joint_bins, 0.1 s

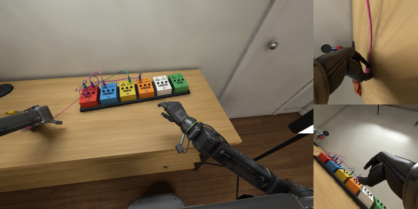R joints 2 43 -33 137 -17 -25 50, 441 -64 163, 68 46 -57, 47 32 82, 15, tips 13 20 104, 13 59 105, 5 36 62, -8 34 55, -18 33 50. L joints 82 58 -121 72 31 -62 61, 530 585 10, -27 66 -71, -91 -41 -3, 15, tips 10 -20 104, 12 -59 106, 5 -37 62, -8 -34 56, -18 -33 50. Torso joints 693. Base. Head -6 49. Camera 130 -9 561, 65 -7 -76, -11 -99 0

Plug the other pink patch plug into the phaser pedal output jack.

128 128 128 128 128 128 128 48 128 128 128 128 128 128 128 128 128 128 128 128 128 128 128 128 129 128 127 128 129 127 23 127 128 128 127 128 128 128 128 128 128 128 128 128 128 128 128 128 128 128 128 128
